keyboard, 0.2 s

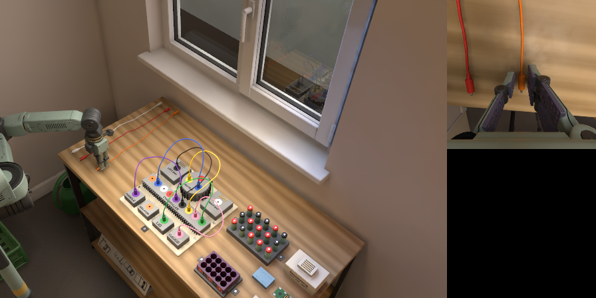R -460 1361 1227, 0 100 0, 78 0 -62, 22. Base. Camera 2170, 3 71 70, 100 -4 0

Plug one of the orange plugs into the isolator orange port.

> f7
